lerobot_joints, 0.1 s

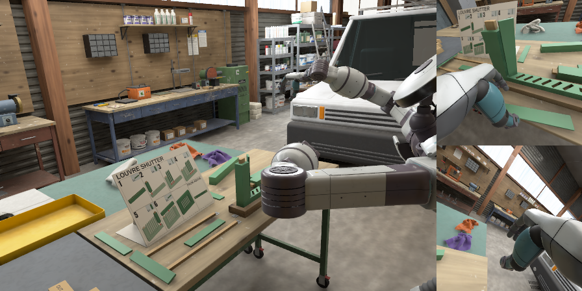R joints 146 87 -88 110 -135 78 -125, 686 -658 425, 39 -30 -87, 70 -52 49, 57, tips 22 19 153, 29 96 155, 6 97 155. L joints 122 29 -98 124 49 -82 127, 638 -91 87, 5 -38 -92, -94 -32 8, 48, tips 21 -11 153, 21 -105 154, 9 -54 93. Torso joints 398. Base. Camera 385 1166 708, 36 -89 -30, -93 -36 -6
{"right_j1.pos": 145.7, "right_j2.pos": 87.0, "right_j3.pos": -87.9, "right_j4.pos": 110.0, "right_j5.pos": -135.1, "right_j6.pos": 77.8, "right_j7.pos": -125.5, "right_grip.pos": 48, "right_thumb_x.pos": 21.8, "right_thumb_y.pos": 19.0, "right_thumb_z.pos": 153.1, "right_index_x.pos": 29.5, "right_index_y.pos": 96.3, "right_index_z.pos": 154.8, "right_middle_x.pos": 5.7, "right_middle_y.pos": 96.7, "right_middle_z.pos": 154.6, "left_j1.pos": 121.7, "left_j2.pos": 29.3, "left_j3.pos": -97.9, "left_j4.pos": 124.4, "left_j5.pos": 48.5, "left_j6.pos": -81.6, "left_j7.pos": 127.4, "left_grip.pos": 40, "left_thumb_x.pos": 21.2, "left_thumb_y.pos": -10.9, "left_thumb_z.pos": 153.0, "left_index_x.pos": 21.5, "left_index_y.pos": -104.9, "left_index_z.pos": 154.5, "left_middle_x.pos": 8.6, "left_middle_y.pos": -54.0, "left_middle_z.pos": 92.7, "t1.pos": 397.8, "forward.pos": 0.0, "left.pos": 0.0, "turn_left.pos": 0.0}

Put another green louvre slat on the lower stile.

{"right_j1.pos": 145.7, "right_j2.pos": 87.0, "right_j3.pos": -87.8, "right_j4.pos": 110.0, "right_j5.pos": -135.0, "right_j6.pos": 77.9, "right_j7.pos": -125.6, "right_grip.pos": 48, "right_thumb_x.pos": 21.9, "right_thumb_y.pos": 18.6, "right_thumb_z.pos": 153.1, "right_index_x.pos": 29.4, "right_index_y.pos": 96.4, "right_index_z.pos": 154.8, "right_middle_x.pos": 5.7, "right_middle_y.pos": 96.0, "right_middle_z.pos": 154.5, "left_j1.pos": 121.6, "left_j2.pos": 32.9, "left_j3.pos": -98.5, "left_j4.pos": 125.3, "left_j5.pos": 46.6, "left_j6.pos": -74.1, "left_j7.pos": 119.3, "left_grip.pos": 41, "left_thumb_x.pos": 21.1, "left_thumb_y.pos": -11.0, "left_thumb_z.pos": 153.0, "left_index_x.pos": 21.5, "left_index_y.pos": -104.7, "left_index_z.pos": 154.5, "left_middle_x.pos": 8.6, "left_middle_y.pos": -54.2, "left_middle_z.pos": 92.3, "t1.pos": 396.9, "forward.pos": 0.1, "left.pos": 0.2, "turn_left.pos": 0.0}
